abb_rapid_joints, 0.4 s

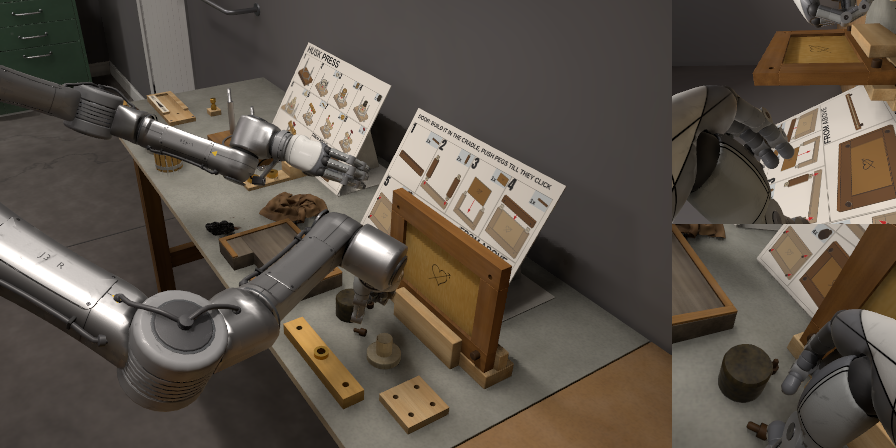R joints 40 51 -43 84 80 -51 -6, 699 -295 65, -13 18 -98, 82 57 0, 14, tips 16 28 122, 18 70 123, 7 47 80, -11 43 71. L joints 53 24 -64 64 11 7 -6, 831 -45 174, 83 -30 -46, 12 92 -37, 54, tips 13 -16 134, 25 -85 135, 6 -86 135, -11 -87 131. Torso joints 830. Base. Camera 212 -1024 791, 43 73 -53, 86 -51 0
T_ROB_R: MoveAbsJ [39.5,51.1,-42.9,84.0,79.8,-51.1,-6.0], vmax, fine, tool0;
T_ROB_R: g_MoveTo 14.4;
T_ROB_R: Set_thumb [16.0,27.9,121.7];
T_ROB_R: Set_index [17.9,70.1,123.1];
T_ROB_R: Set_middle [6.8,47.0,79.5];
T_ROB_R: Set_ring [-11.0,43.3,70.5];
T_ROB_L: MoveAbsJ [53.5,24.0,-64.3,64.3,10.6,7.2,-5.8], vmax, fine, tool0;
T_ROB_L: g_MoveTo 53.6;
T_ROB_L: Set_thumb [12.9,-16.0,133.9];
T_ROB_L: Set_index [25.0,-85.5,135.4];
T_ROB_L: Set_middle [6.1,-86.3,135.5];
T_ROB_L: Set_ring [-10.9,-86.8,131.4];
Set_torso [830.4];
Set_base [0.0,0.0,0.0];

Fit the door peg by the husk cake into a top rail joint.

T_ROB_R: MoveAbsJ [38.8,49.1,-43.4,80.7,79.7,-49.6,-8.5], vmax, fine, tool0;
T_ROB_R: g_MoveTo 13.4;
T_ROB_R: Set_thumb [15.7,29.7,121.6];
T_ROB_R: Set_index [17.9,71.4,123.3];
T_ROB_R: Set_middle [6.8,47.0,80.5];
T_ROB_R: Set_ring [-10.3,43.3,71.8];
T_ROB_L: MoveAbsJ [53.5,24.0,-64.3,64.1,10.6,7.3,-5.8], vmax, fine, tool0;
T_ROB_L: g_MoveTo 53.7;
T_ROB_L: Set_thumb [13.2,-16.0,134.0];
T_ROB_L: Set_index [25.0,-85.2,135.4];
T_ROB_L: Set_middle [6.1,-86.1,135.5];
T_ROB_L: Set_ring [-10.9,-86.6,131.3];
Set_base [0.1,0.0,0.0];
